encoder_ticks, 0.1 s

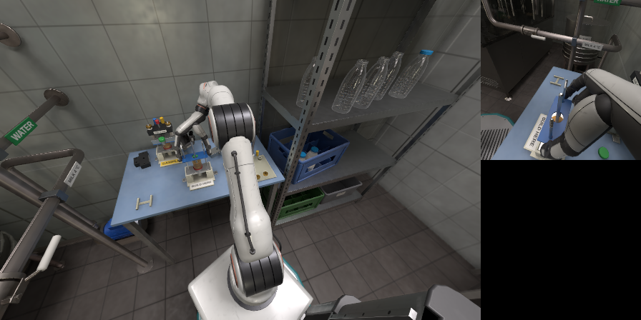R joints 24 34 72 -8 125 -128, 561 -89 955, -43 17 -89, 38 93 -1, 77, tips 22 -1 177, 21 131 178, 9 63 89, -14 61 79, -31 59 72. Torso joints 391. Base. Camera 4 103 1461, 54 -46 -70, -65 -76 0
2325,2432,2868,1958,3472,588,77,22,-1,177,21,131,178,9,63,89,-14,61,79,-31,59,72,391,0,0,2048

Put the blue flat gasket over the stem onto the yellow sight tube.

2326,2436,2892,1980,3431,593,62,22,11,178,21,120,179,9,64,89,-15,61,80,-31,59,72,391,0,0,2048
